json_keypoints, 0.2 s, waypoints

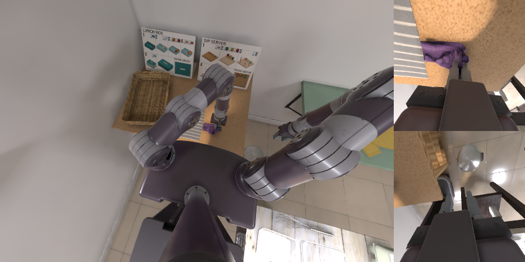R 331 -373 1001, 1 0 -100, 0 -100 0, 34. L 376 -33 856, -10 -4 -99, -1 -100 4, 9. Base. Camera -3 12 1693, 35 9 -93, 25 -97 0
{"right": {"points": [329.7, -372.9, 1121.3, 330.8, -345.7, 1001.3, 331.0, -399.9, 1001.3]}, "left": {"points": [387.6, -28.3, 975.7, 375.6, -47.9, 857.0, 375.9, -18.6, 855.7]}, "base": [0.0, 0.0, 0.000]}

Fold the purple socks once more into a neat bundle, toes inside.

{"right": {"points": [329.7, -373.3, 1121.1, 330.8, -346.1, 1001.1, 331.0, -400.3, 1001.0]}, "left": {"points": [393.7, 16.8, 979.6, 377.3, -19.8, 865.9, 377.2, 4.9, 860.7]}, "base": [0.0, 0.1, 0.000]}
